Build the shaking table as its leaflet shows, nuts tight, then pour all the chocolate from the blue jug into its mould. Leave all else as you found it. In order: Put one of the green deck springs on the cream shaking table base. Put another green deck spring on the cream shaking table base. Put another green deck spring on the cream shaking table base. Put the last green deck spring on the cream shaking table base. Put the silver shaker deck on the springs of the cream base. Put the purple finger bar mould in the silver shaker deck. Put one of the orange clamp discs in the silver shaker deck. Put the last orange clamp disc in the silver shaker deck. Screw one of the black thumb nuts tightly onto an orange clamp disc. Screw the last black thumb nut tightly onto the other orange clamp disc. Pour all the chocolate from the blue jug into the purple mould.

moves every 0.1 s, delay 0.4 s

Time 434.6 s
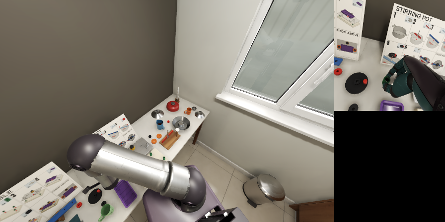C545 R398713300473594481441499581007t515530624i515560626m506545562r490543556l478541551e444580286

R575514516499478501500e524523557
R574516516499478501500e525526552
R569516515499479500500
R561516513499482500500
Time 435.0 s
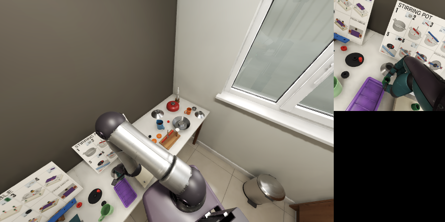C545 R427715306480594473419500559007t515530624i515560626m506545562r490543556l478541551e454581315

R544517509499487500500
R528518505500492500500
R514514502500496500500
hold
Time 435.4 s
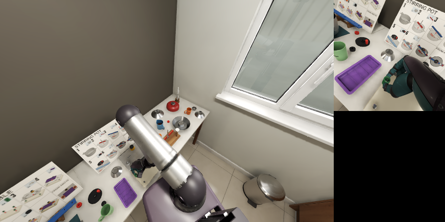C545 R448720310486594469408500540007t515530624i515560626m506545562r490543556l478541551e461588328

hold
hold
R501500498
R502501491
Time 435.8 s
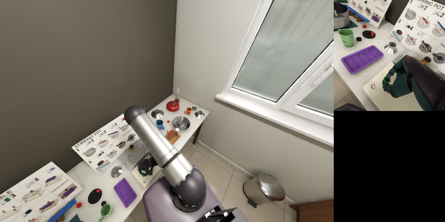C545 R457726312489594467405500531007t515530624i515560626m506545562r490543556l478541551e465596336

R504504482
R505506477
R504507476500500501500
R503508483
R502509491
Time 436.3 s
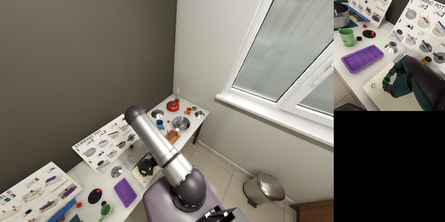C545 R457726311489594467405500531007t515530624i515560626m506545562r490543556l478541551e465597336

R502509497e495512499
R501509499
R501509500
R501509500
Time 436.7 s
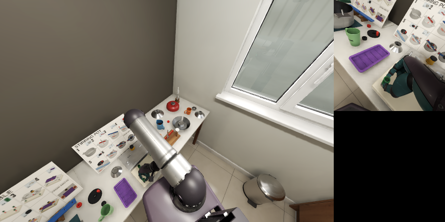C545 R459729304489594467405499531007t515530624i515560626m506545562r490543556l478541551e462602336

R502506500
hold
hold
R501500499
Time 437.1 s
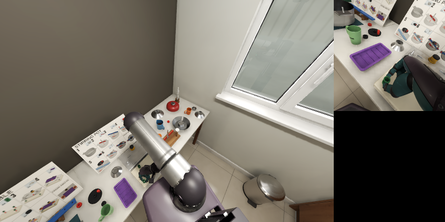C545 R459732303488594467405499531007t515531624i515560626m506545562r490543556l478541551e461607336

hold
Rt501509498i501491497
Rt500503499i500497499
Rt500499500i500501500
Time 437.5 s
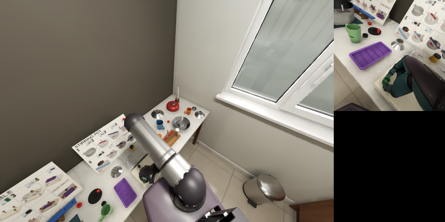C545 R459734303488594467405499531007t515531624i515560626m506545562r490543556l478541551e461609336

Rt500497500i500503500
Rt500495500i499505500
Rt500493500i499509499m500499505r500498504l500500503
Rt500497500i499506499m500499504l500499503
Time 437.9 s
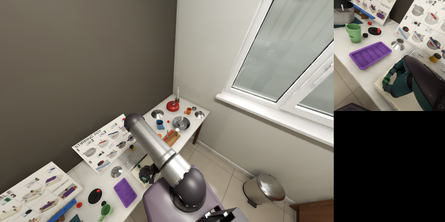C545 R459734303488594467405499531009t515530624i515561626m506545562r490543556l478541551e461609336

Rt501500500i500503500m500499508r500498507l501498506
Rt500502500i500499500m500500504r500500504l500499503
Rr500500503
Rm500500502r500500502l500500502
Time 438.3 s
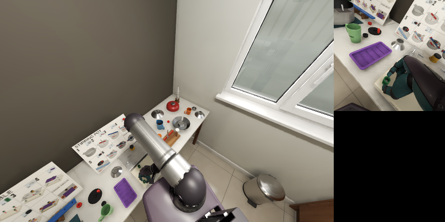C545 R459734303488594467405499531017t515524624i515568626m507544565r490542558l478541552e461609336

Rr500500502
Rm500500502r500500502
Rm500500502r500500502l501500502
R502497500m500500502
R502488502m500500502r500499501
R502477506m499500502
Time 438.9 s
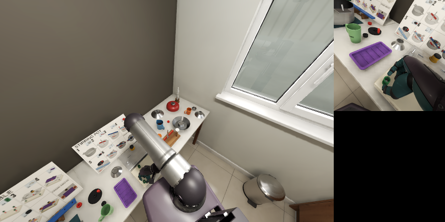C545 R459734303488594467405499531016t515525624i515569625m507543571r490541564l478540558e461609336

R496470513
R487469522501500500500
R471474536501501499500
R458479548e507458487
R449483556501501499500m500501500e506466488
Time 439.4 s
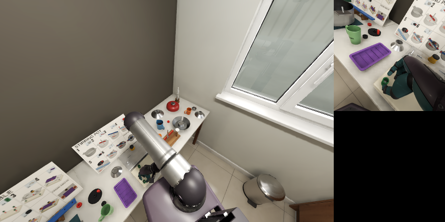C545 R459731304488594467405499531016t515525624i515569625m507543573r490540566l479540559e462605336

R447484559501501499500e506474491
R446485560502503498500e504482493
R447485561504504497500e502488494
R448487562506507495500e497493493
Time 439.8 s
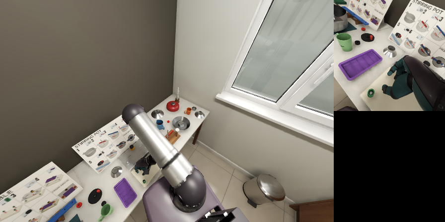C545 R450722315489594468405500532015t515525624i515569625m506543574r490540566l479540559e464590333

R450489563507509493500e493498492
R455493562509513489500
R462496560510516486500
R481501552511518484500
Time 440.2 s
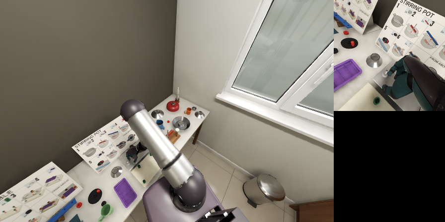C545 R432717336491595470406501534016t515525624i515569625m506544574r490540566l479540559e466582330

R508506542511518484500
R524515527509514487500
R525522513505509491500
R516521504
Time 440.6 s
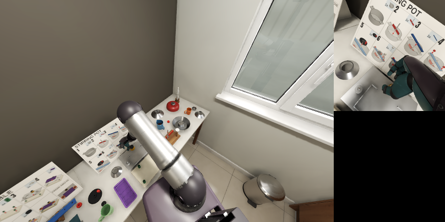C545 R416715358499598479412509547016t515525624i515569625m506544574r490540566l479540559e463583327

R508513500
hold
R502500499501500500500
hold
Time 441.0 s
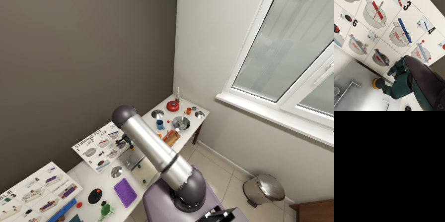C545 R420719370512599488424517563016t515525624i515569625m506544574r490540566l479540559e459586324

R502500499
hold
hold
hold
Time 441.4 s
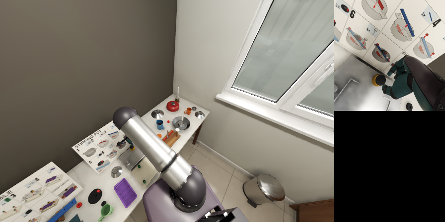C545 R422722370513598488425518564016t515525624i515569625m506544574r490540566l479540559e458588325

Rt500498501i500502501m500500502
Rt500490502i501511502m500501513
Rt500477502i504523502m499516537
Rt501470499i507531498m497547547
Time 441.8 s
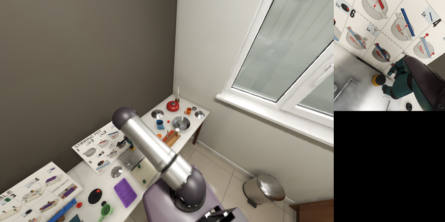C545 R422722370514598489425518564016t515525624i515569625m506544574r490540566l479540559e458589325

Rt501472496i506522497m500558536
Ri505515496m502542514
Rt500492498i503506499m502523502
Rm501509500
hold
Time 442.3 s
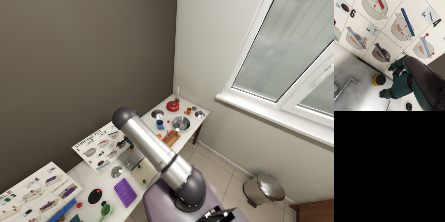C545 R422722370514598489425518564055t515505627i518591627m505558611r490540566l479540559e458589325

hold
hold
Rt500501501i500498501m500499500
Rt500511501i500486501m500489499
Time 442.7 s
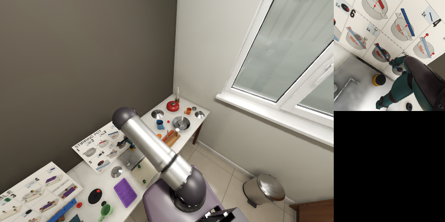C545 R422722370514598489425518564096t515488623i524606624m506604626r490540566l479540559e458589325

Rt500512502i500489501
Rt500514501i500489500m500489500
Ri500491499m500487500
Ri500490500
Rt500503498i500496500m500495500
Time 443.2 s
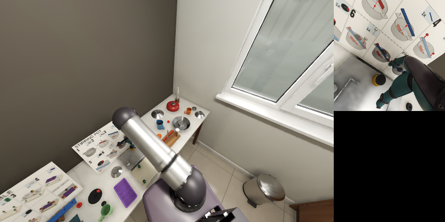C545 R422722370514598489425518564091t515492624i524596626m506600625r490540566l479540559e458589325

Rt500499500i500499500m500499500
Rt500510500i500494499m500494499r500500499l500500499
Rt500505500i500498500m500498500r500501500l500499500
Rt500510500i500496500m500496500r500500499l500500499
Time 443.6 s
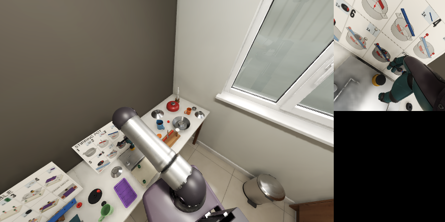C545 R422722370514598489425518564065t515505624i524585626m506585625r490540566l479540559e458589325

Rt499500500i500502501m500502501r500500501l500500501
Rt500499500i500502500
R502506499
R503517498
R503526497
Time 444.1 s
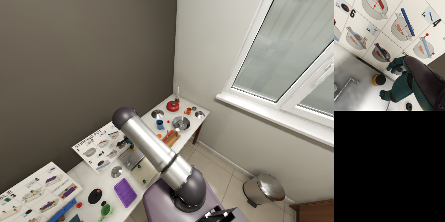C545 R422722370514598489425518564056t515511625i524582625m506582625r490540566l479539559e458589325

R503528497
R503525498
R502522499
R504517498
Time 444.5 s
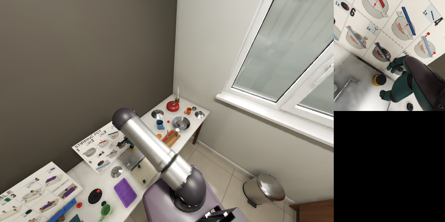C545 R422724370514598489425518564058t515511625i524583625m506583626r490540566l478539560e457590325

R506512496
R509506493
R510502491
R511500491
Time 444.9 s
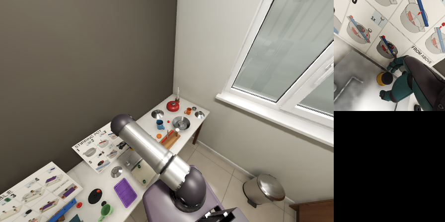C545 R422734369514598489425518564058t515511625i524584625m506584626r490540566l478539560e453599324

R513500490500501500500i500498500
R512500492i500496500m500497499
hold
Ri499495500m501496499
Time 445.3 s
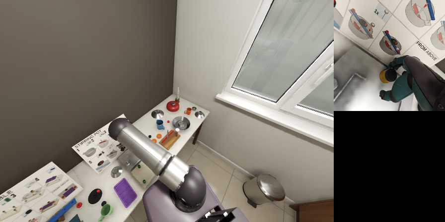C545 R424737367513598489425517564059t515511625i524585625m506585626r490540566l478539560e450602321

R503500498i499495500
hold
Ri499496500m500497500
hold
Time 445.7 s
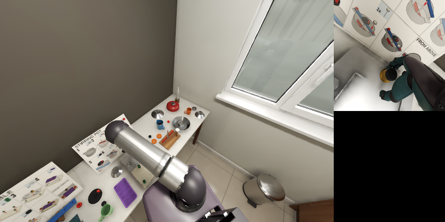C545 R427737365513599489425517564060t515511625i524586625m506585625r490540566l478539560e448602318

hold
R502501499499500499500i500496500
R500501499497500498500
R498501502497500497500e523493530
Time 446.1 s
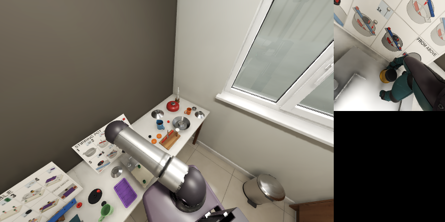C545 R427737365513599489425517564058t515511625i524584625m507583625r490540566l478539560e448602318

R501508497495499495500e542496551
R500509496495499494500i500498500m500500501e564504570
R495502503m500502502e581511576
R491502509497500496500i500501501m501504504e574524564
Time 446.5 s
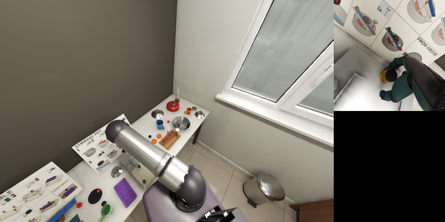C545 R427737365514598488426519564057t515511625i524583625m506583625r490540566l478539560e449602320

R491505510496500496500m501507504e558532546
R495509506i500503500m501512504e533530526
R499511502497500498500i500502500m500503500e515522512
Rm500500499e504512504
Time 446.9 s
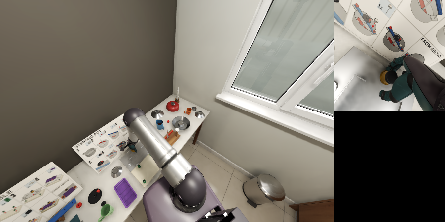C545 R425738366520597484426526563052t515511625i524580625m506575623r490540566l478539560e472602343

R501503500i500501500
Rm500499499
hold
hold
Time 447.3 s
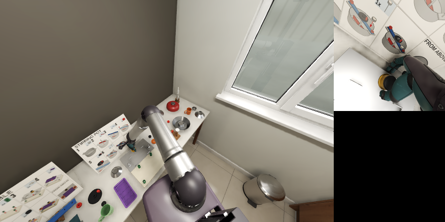C545 R424741368524595480428531562058t515511625i524582626m507585626r490540566l478539560e480610349

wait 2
Rt500505500i500496500m500495500
hold
Ri500496500m500495500
Rt500499500i500495500m500495500
Ri500495500m500495500
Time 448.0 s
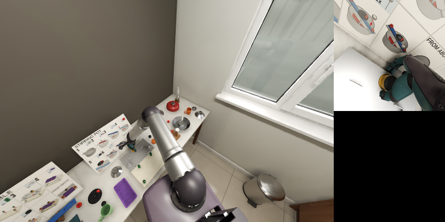C545 R423742368524595480428531562057t515510625i524583626m507583625r490540566l478539560e480610350

Ri500494500m500495500
Ri500494500m500501500
Rt500508499i500497499m500497499r500500499l500500499
Rt501522497i499491498m499491497r500500497l500500498
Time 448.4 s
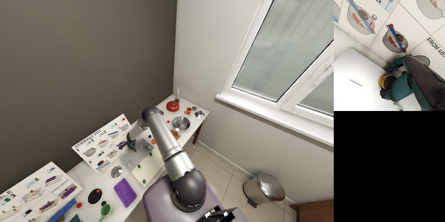C545 R423742368524595480428531562049t515513625i524578626m507577625r490540566l478539560e480610350

Rt502533493i498485496m499484495l501500497
R501499499t502533492i498482496m499483495r500500497
Rt503533491i498480495m499481494r500500497l501501497
Rr500500497
R501495499m500482494r500500497l500500498
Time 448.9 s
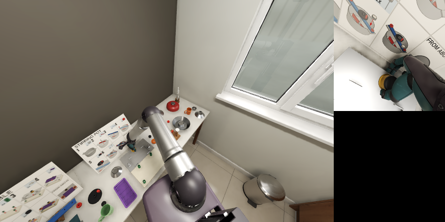C545 R424742368524595480428531562045t515515624i524575626m507575625r490540565l478539559e480610349

R501491499r500500497l500500498
R501486499
R501480500r500501497l500501498
R501474500
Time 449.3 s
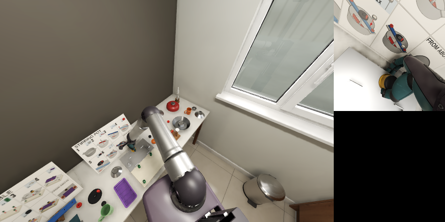C545 R423742368523595480427530562042t515517624i523574625m506574625r490540561l479540555e480610349

R501467499
R501462499r499501499l500501498
R500459498e517475502
R501456496e518474501
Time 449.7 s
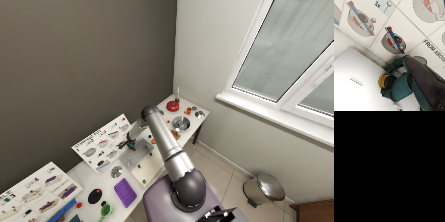C545 R424739368523595481427530562042t516518624i523574625m507574625r490540559l479540553e480607349

R502452493t502531492r500502499e519470499
R510449489499500499500e521463495
R519449486e524458492
R533454483e527456489
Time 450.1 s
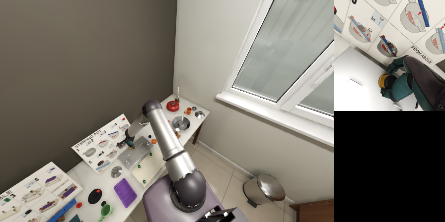C545 R423728368523596481427530562042t516518624i523574625m507574625r490541557l478542551e484598348

R542460481499500499500e529458487
R549468480e530461486
R552474481e530465485
R554478481e529469484
